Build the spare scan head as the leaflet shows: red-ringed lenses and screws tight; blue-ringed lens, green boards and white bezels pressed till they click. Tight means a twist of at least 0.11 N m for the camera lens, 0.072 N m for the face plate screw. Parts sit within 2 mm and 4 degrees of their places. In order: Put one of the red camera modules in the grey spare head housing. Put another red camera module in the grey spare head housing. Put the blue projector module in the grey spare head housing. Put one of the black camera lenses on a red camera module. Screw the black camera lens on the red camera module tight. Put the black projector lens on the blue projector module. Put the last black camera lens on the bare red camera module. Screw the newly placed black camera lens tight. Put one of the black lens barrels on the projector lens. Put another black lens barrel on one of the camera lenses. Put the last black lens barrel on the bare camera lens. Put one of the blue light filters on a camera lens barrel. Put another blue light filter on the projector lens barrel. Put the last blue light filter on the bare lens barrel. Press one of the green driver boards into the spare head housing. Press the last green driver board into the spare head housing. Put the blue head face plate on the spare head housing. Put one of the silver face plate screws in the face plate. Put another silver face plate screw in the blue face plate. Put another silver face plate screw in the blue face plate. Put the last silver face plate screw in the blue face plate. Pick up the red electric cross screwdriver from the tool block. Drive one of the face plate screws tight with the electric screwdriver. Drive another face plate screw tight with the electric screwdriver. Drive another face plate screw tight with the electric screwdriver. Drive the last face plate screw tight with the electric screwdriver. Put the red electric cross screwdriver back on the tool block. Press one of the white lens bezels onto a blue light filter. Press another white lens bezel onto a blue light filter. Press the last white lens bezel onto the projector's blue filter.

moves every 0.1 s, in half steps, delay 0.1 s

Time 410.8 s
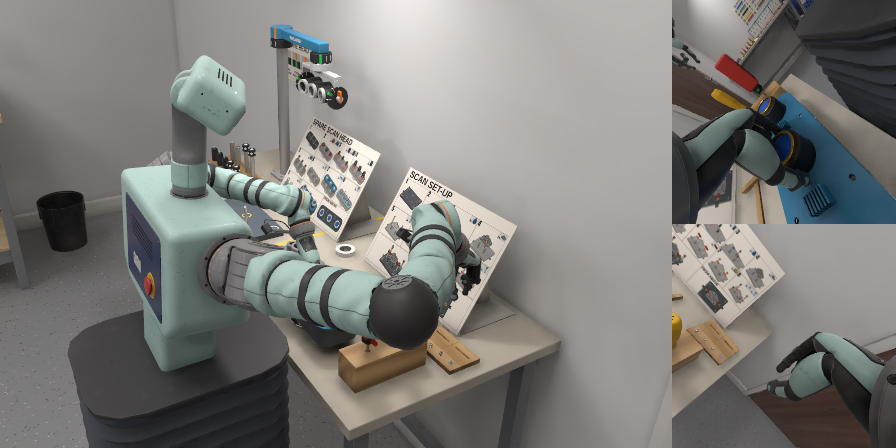C527 R561667505500600500581500558008t512525605i513553606m506537562e522619419 L486712582502600498449503586033t513492605i513430606m505463562e413669642

Lt500505500i500495500
hold
Li500499500
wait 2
L497476500
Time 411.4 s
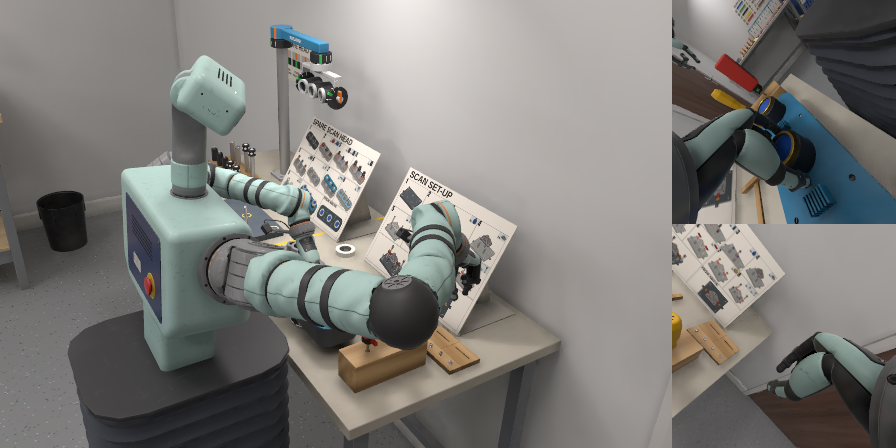C527 R561667505500600500581500558008t512525605i513553606m506537562e522619419 L486712582502600498449503586040t513497605i513425605m506463562e413669642

L497452500501498499500
L500430506501486499500
L498416515500472500500
L497428538499458501500
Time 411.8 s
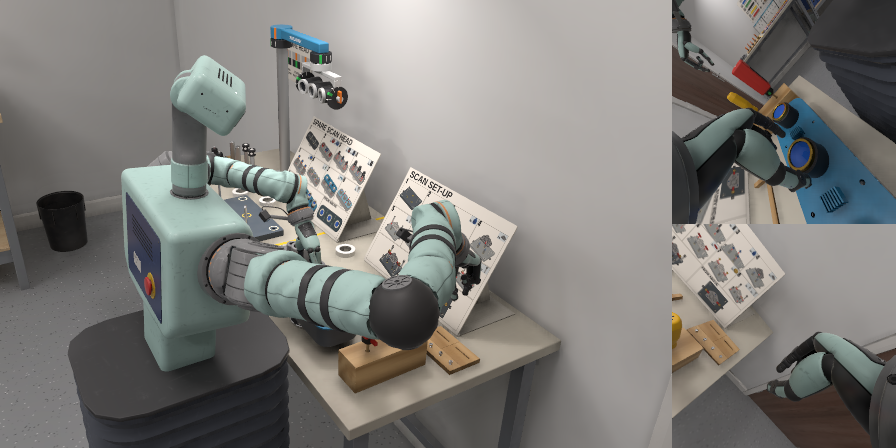C527 R561667505500600500581500558008t512525605i513553606m506537562e522619419 L486700583503600499442503582040t513497605i513425605m506463562e414662644

L499448561501448501500
L499466576501444501500
L499476585500444500500
L498476583500444500500
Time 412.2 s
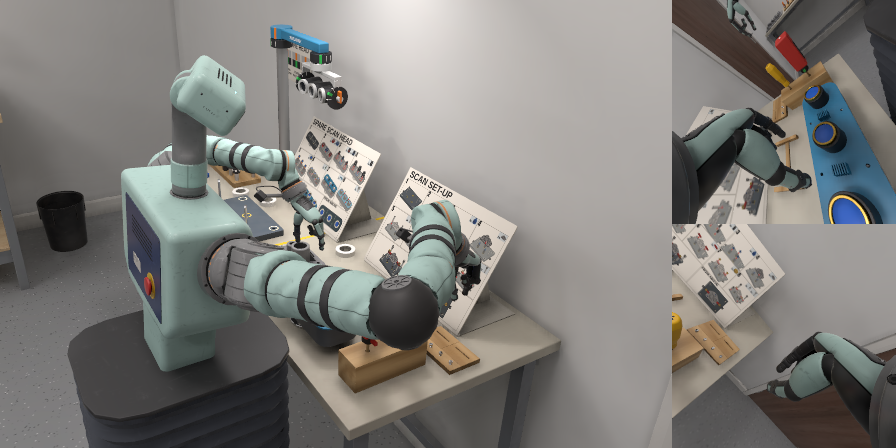C527 R560667505500600500581500558008t512525605i513553606m506537562e522619419 L486690597502600500415502553040t513497605i513425605m506463562e404649647

L498474581501442501500
L499474582501442501500
L499474582501444501500
L498474583501444501500
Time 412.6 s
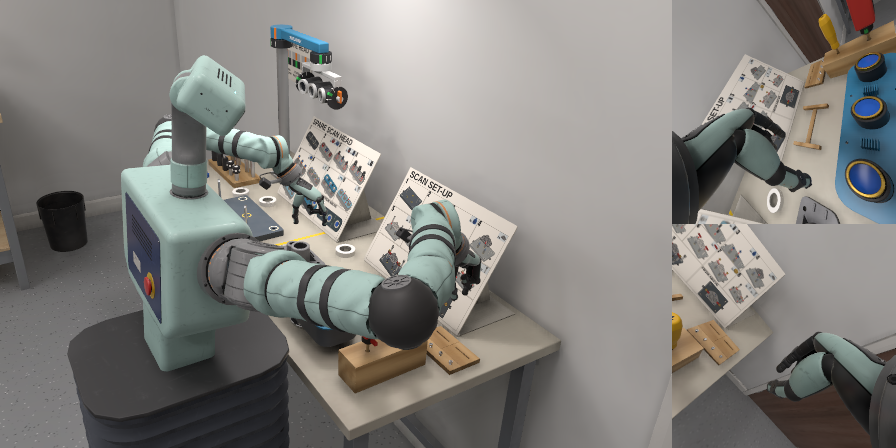C527 R560667505500600500581500558008t512525605i513553606m506537562e522619419 L485685616501600500401501511040t513497605i513425605m506463562e394639646

L499476582501444501500
L500482565501450501500
L499486547501456501500
L499492525503466500500
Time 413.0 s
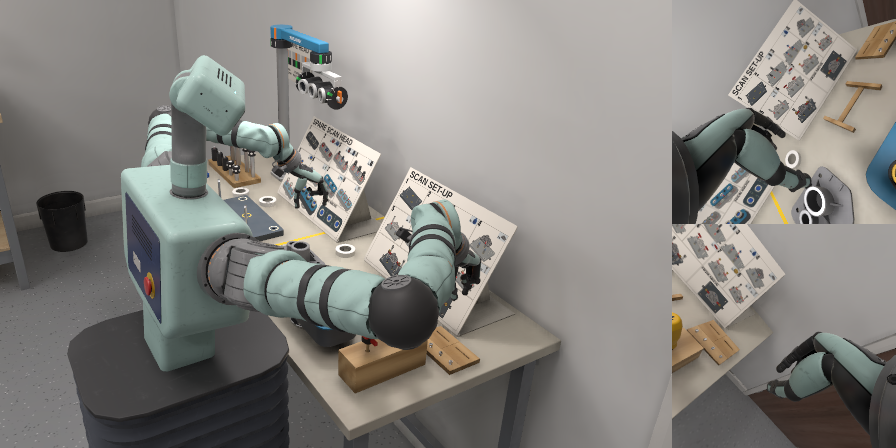C527 R560667505500600500581500558008t512525605i513553606m506537562e522619419 L485681632500600500404499471040t513497605i513425605m506463562e391633645

L498496510501478499500
L499496501500488500500
hold
hold
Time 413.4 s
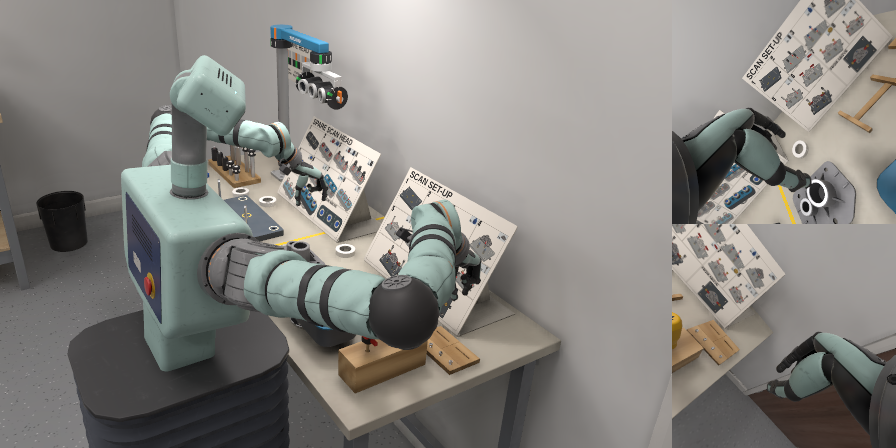C527 R560667505500600500581500558008t512525605i513553606m506537562e522619419 L485680634499600500410499457040t513497605i513425605m506463562e393633646

hold
Rt500499500i499502500 L497498500
Rt500492501i499510501
Rt500479502i499523501
Rt500470500i500530499
Rt501472497i501526497
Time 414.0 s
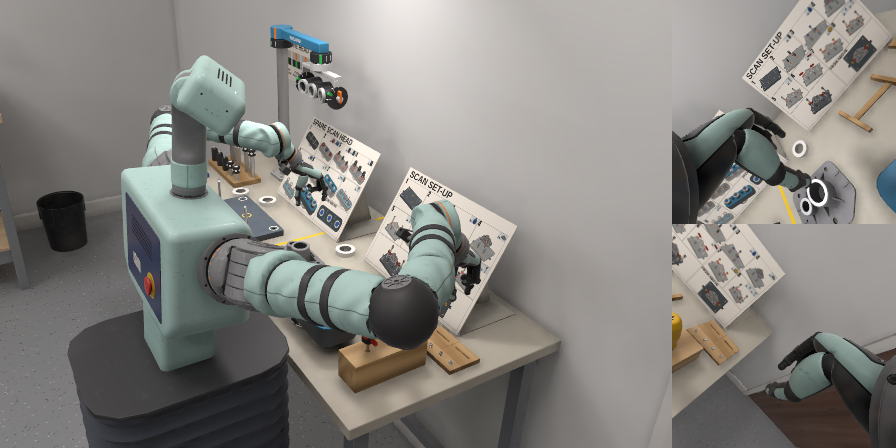C527 R560667505500600500581500558020t512517606i512563607m506537562e522619419 L485680634499600500410499457040t513497605i513425605m506463562e393633646

hold
hold
hold
hold
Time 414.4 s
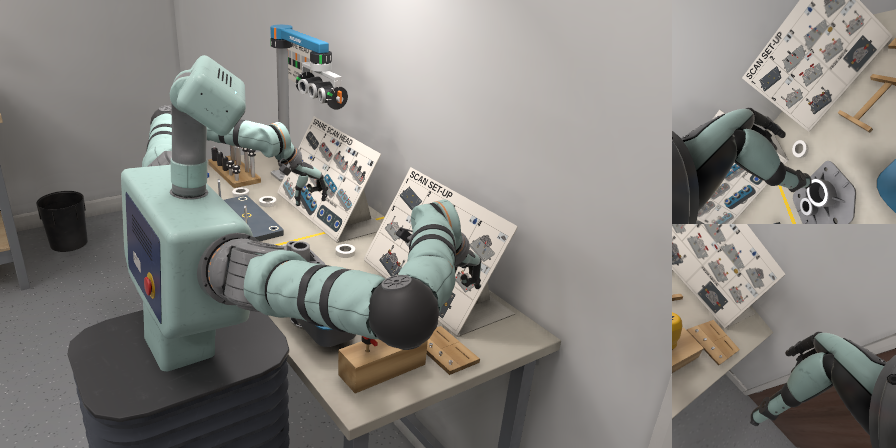C527 R560667505500600500581500558059t513491604i513588604m506537562e522619419 L485680634499600500410499457040t513497605i513425605m506463562e393633646

R500506506500488500500t500508500i500494501
R504518513500476500500t500511496i500489496
R509542527500468500500t500512493i500488493
R512564543500460500500t500512488i500490489
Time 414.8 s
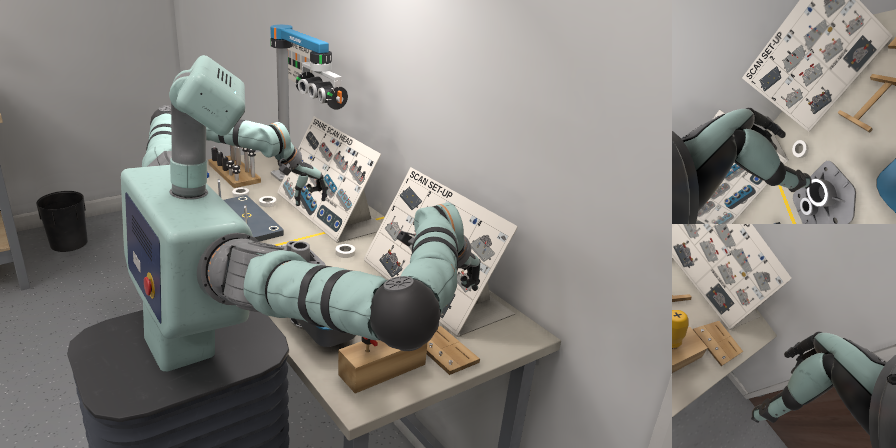C527 R561670506500600499576501566050t513497604i513582606m506537562e523620420 L485680634499600500410499457040t513497605i513425605m506463562e393633646

R515576549501460499500t500512490i500491489
R513578550501462499500t500512493i500490493
R512578549501462499500t501510497i501490496
R513576547501462499500t501509499i501492499
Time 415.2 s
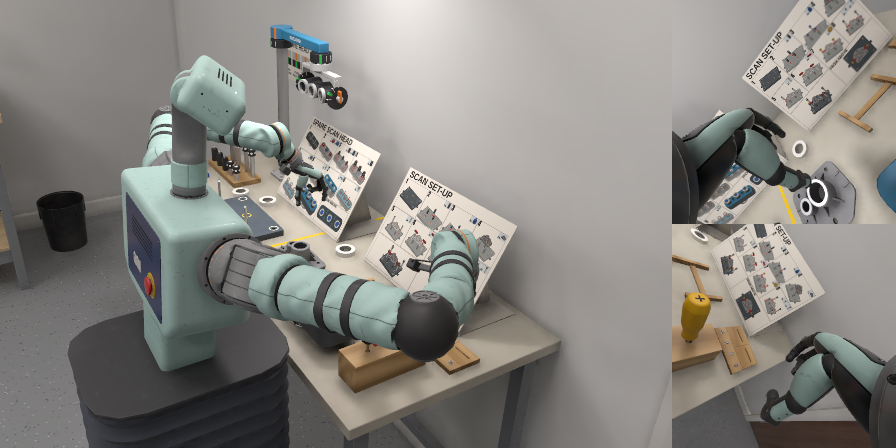C527 R564686517500600499553501585028t513512592i513567593m506537562e532631427 L485680635499600500410499457040t513497605i513425605m506463562e393633646

R513576547501462499500t501510500
R513576550501462499500i501495500
R513578547501462499500i500495500
R511580542500464500500t499496499i500496499
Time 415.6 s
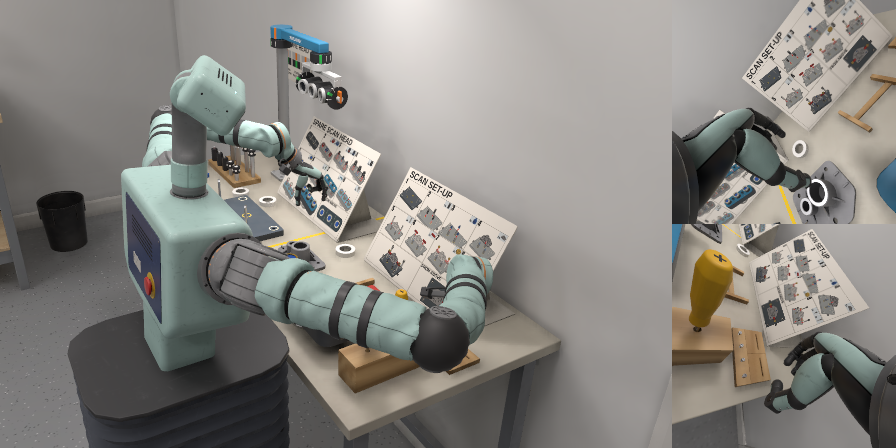C527 R567703528500600500525500597013t514522591i514559592m506537562e538645438 L485680634499600500410499457040t513497605i513425605m506463562e392633646

R507576529500468500500t500504496i502489495m500500498
R504568516501476499500t500499500i500499500m500500501
R500552506501486499500t501502500
R497536500t501505499i501496500m500499500
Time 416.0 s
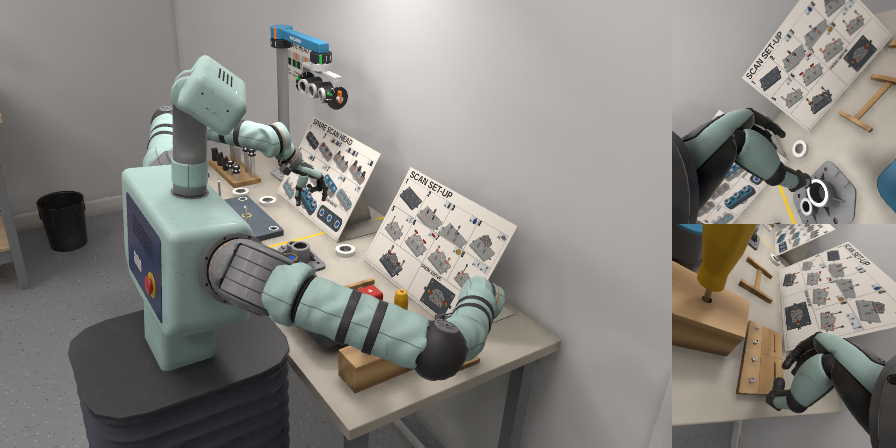C527 R570721535499600500501500600006t514525589i516551589m506537561e540658449 L485680635499600500410499457040t513497605i513425605m506463562e392633646

R499516499t500500501i500502501m499500500
Rt500499501
R499498499i499504501m500500501
hold
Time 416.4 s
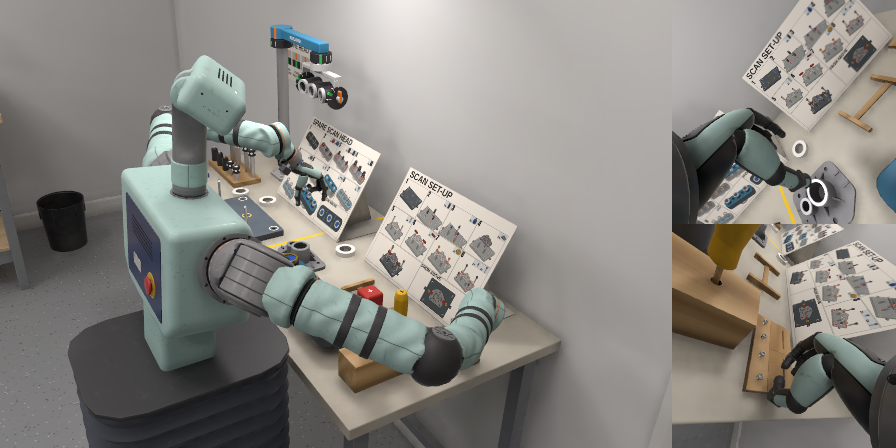C527 R570726535499600500499500600007t515526590i515553591m505537562e539662450 L485680634499600500410499457040t513497605i513425605m506463562e392633646

R499498499500500497500
R496500498500500489500
R494504497500502479500
R492510497499502466500
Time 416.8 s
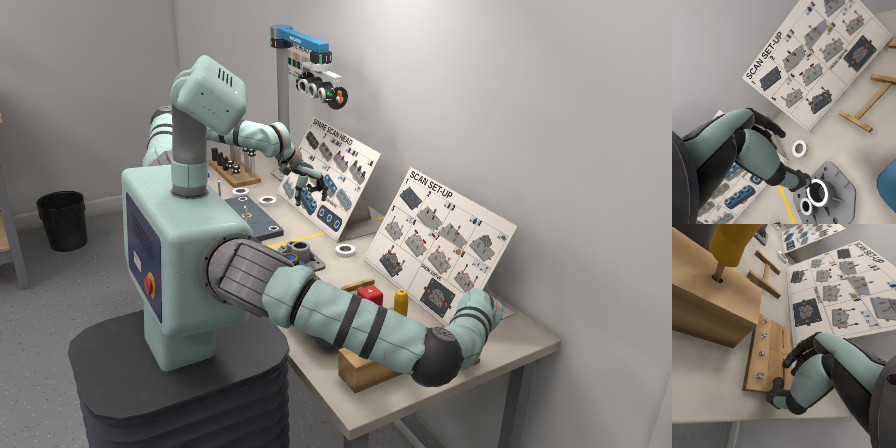C527 R569726535503600500499500600009t515524591i515555592m505536563e539662449 L485680635499600500410499457040t513497605i513425605m506463562e392633646

R489514500499500455500
R489514500499498452500
R492514500501498453500
R494518500502500463500
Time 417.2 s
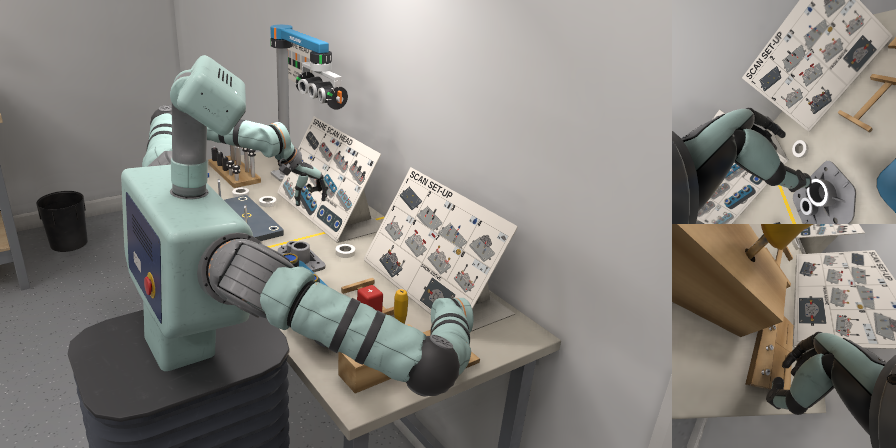C527 R569730535533594500500501600009t515524591i515555592m505536563e537664445 L485680635499600500410499457040t513497605i513425605m506463562e392633646

R496520498501500477500
R497518497500500489500
R499514499
R499508499
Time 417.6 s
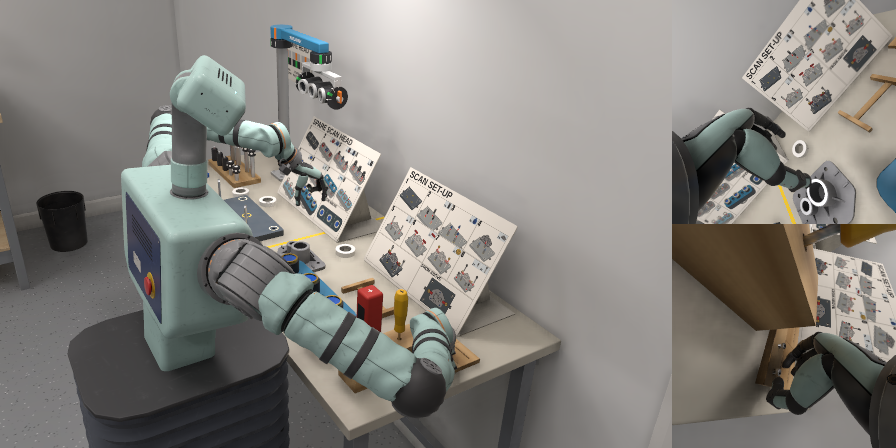C527 R568734535550587501499500600009t515524591i515555592m505536563e533672444 L485680634499600500410499457040t513497605i513425605m506463562e392633646

hold
hold
Rt500505500i500495500
hold
